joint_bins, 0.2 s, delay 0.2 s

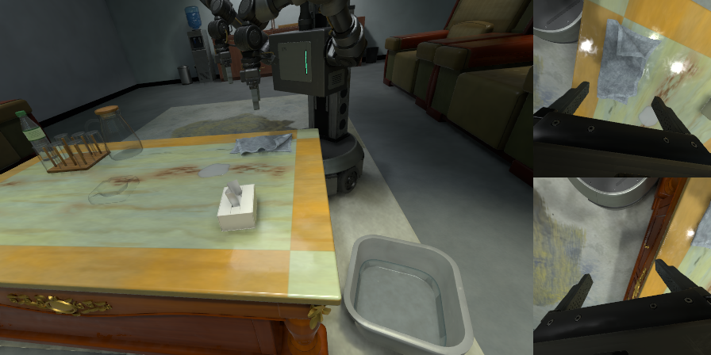R joints 147 28 -121 130 -57 36 -151, 391 -200 682, 1 0 -100, 34 94 0, 110. L joints 129 19 -115 109 -68 31 138, 485 148 641, 0 0 -100, 63 78 0, 110. Torso joints 263. Camera 1017 901 875, -49 -70 -53, -77 63 -12

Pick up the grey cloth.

129 128 128 128 128 129 128 255 129 128 128 128 128 128 128 255 114
